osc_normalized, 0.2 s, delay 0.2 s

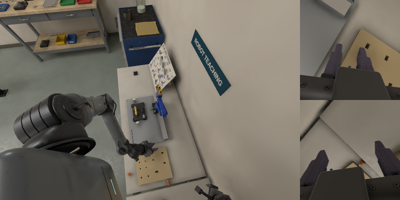R 391 -221 971, 6 -7 -100, -77 -64 0, 94. L 279 149 827, 63 -10 -77, 3 -99 16, 32. Base. Head 61 61. Camera 191 57 1782, 23 42 -88, 88 -48 0

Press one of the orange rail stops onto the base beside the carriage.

[0.000, 0.000, 0.000, 0.000, 0.000, 0.000, -1.00, -0.193, -0.201, 0.014, -0.067, -0.061, -0.117, 0.33, 0.000, 0.000, 0.000, 0.000, 0.000]
